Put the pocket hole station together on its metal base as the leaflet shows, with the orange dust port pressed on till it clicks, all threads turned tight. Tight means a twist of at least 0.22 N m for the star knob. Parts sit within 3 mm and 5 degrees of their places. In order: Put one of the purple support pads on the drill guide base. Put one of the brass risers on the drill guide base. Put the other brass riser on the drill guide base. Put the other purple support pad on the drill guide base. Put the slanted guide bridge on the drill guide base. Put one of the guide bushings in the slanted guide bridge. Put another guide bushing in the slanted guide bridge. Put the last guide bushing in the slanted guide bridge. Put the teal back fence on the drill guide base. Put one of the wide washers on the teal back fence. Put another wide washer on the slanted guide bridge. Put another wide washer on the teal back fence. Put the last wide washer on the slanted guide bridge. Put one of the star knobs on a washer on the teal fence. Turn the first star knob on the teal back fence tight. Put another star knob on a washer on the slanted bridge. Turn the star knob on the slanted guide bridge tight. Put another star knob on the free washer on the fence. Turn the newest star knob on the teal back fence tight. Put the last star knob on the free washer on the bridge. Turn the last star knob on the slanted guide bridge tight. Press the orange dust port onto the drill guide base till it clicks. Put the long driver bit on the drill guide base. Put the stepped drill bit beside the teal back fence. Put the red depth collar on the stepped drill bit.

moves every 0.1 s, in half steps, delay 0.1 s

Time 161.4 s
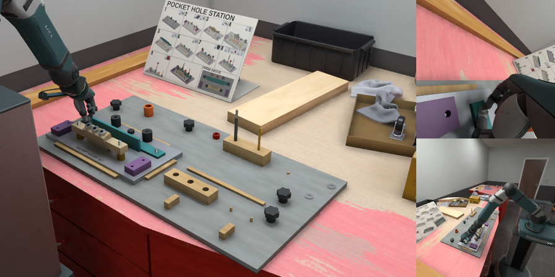C530 R412684599518598498507501600009t517530607i518563608m506544565e388560521

Rt500499500i500501500
Rt499497500i500504500
Rt499494500i499506500
Rt499494501i499507500m500499504
Rt500496500m500500506
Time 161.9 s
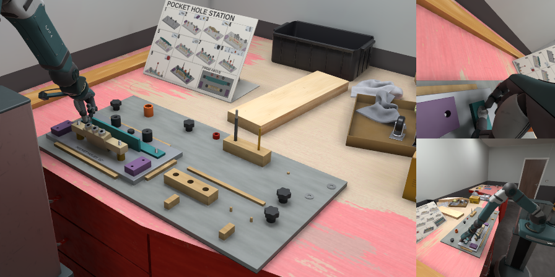C530 R412684599518598498507501600013t517527607i518566608m506544565e388560521

Rm500499507
Rm500500506
hold
hold
R500480500t500499500i500501500
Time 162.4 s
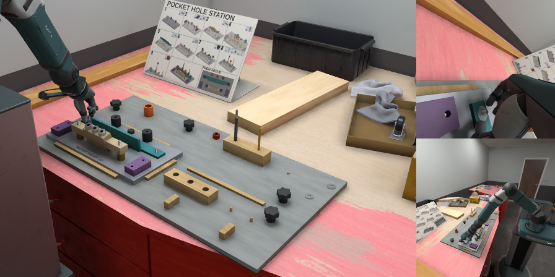C530 R412683599518598498507501600019t517523607i517570608m506543573e388560521

R506460498
R533446493500506500500
R565448486500512500500
R591462482500518500500
R603480480500520500500
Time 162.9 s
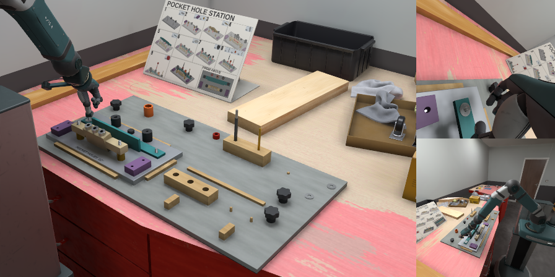C530 R418674598518598498511501599020t517522607i517571608m506544574e389555516

R609490478500520500500
R610496477500520500500
R612500476500520500500
R612500476500520500500
R612498476500520500500
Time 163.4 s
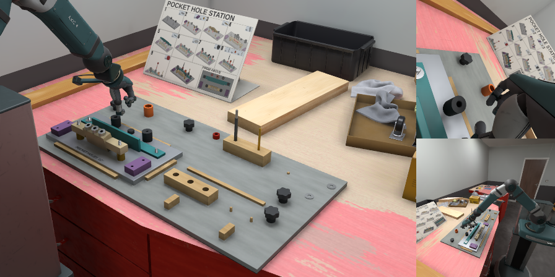C530 R444671593516598494529501596020t517522607i517571608m506544574e400557513

R612500474502518499500
R612500474501518497500
R612500474499516498500
R612500474500516500500
R610498475502516499500
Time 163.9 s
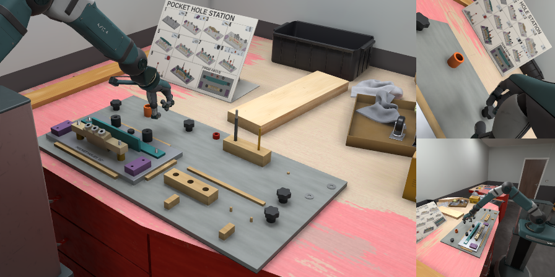C530 R472671587515598492544501590020t517522607i517571608m506544574e412563511

R610500475502516499500
R610502475500516500500
R610508475500514500500
R608516476501514497500
R598532477501512497500
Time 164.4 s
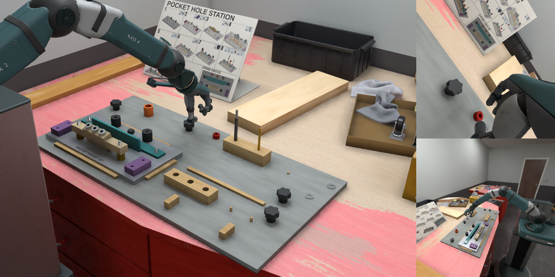C530 R500672581513599489556501583020t517522607i517571608m506544574e424574509

R583546482501510497500
R555550488500506500500
R527544493
R508526497501502497500
hold
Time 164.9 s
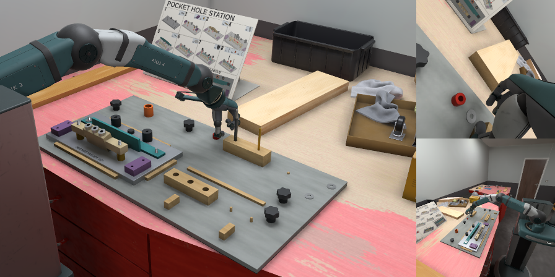C530 R517682577513599488562501578020t517522607i517571608m506544574e433591509

hold
hold
R500514500
R501528502
R501536502
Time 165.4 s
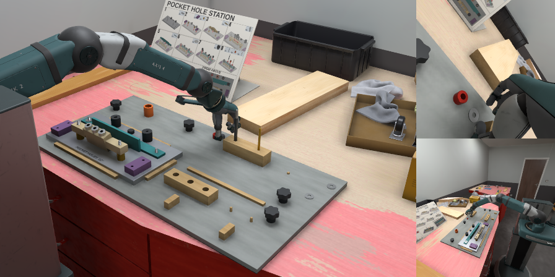C530 R517684577513598489563500578020t517522607i517571608m506544574e433592509

R499532504
R498520501
hold
hold
Rt500505500i500496501
